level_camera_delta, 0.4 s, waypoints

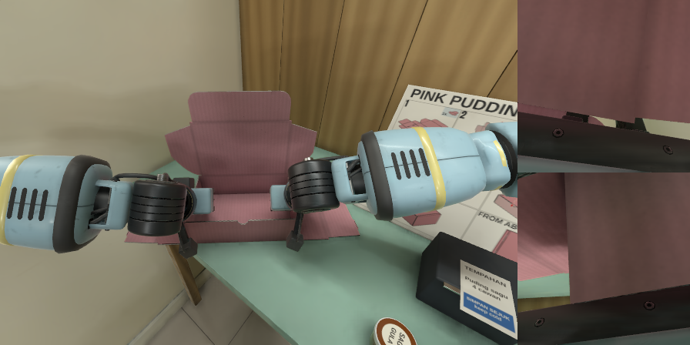R 77 385 368, -2 80 60, -100 0 -3, 2. L -147 364 367, -2 66 75, -100 0 -3, 24. Base. Head 0 38. Camera 406, 0 61 79, 100 0 0

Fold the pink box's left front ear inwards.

R500502501502500499498 L500478475499500500500 B500500500
